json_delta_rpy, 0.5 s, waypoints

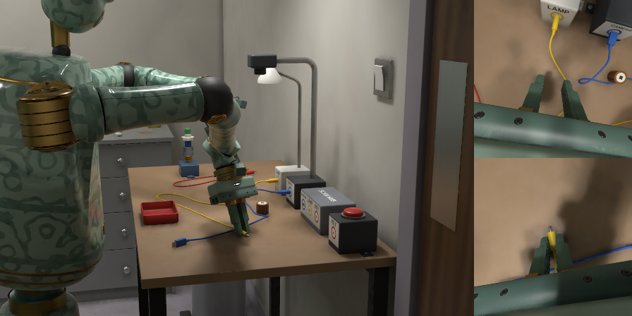R 478 13 15, 16 -38 -91, -92 -39 1, 10. L 524 334 119, 37 1 -93, 1 -100 -1, 29. Base. Camera 191 -1355 503, 19 96 -22, 98 -20 -1

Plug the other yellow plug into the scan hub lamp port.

{"right": {"position": {"x": 22.0, "y": 6.3, "z": 53.4}, "rotation": {"roll": 0.2, "pitch": -0.1, "yaw": 19.6}, "grip": 0.00}, "left": {"position": {"x": 0.2, "y": 0.0, "z": -0.2}}, "base": {"forward": 0.1, "left": 0.0, "turn_left": 0.0}}
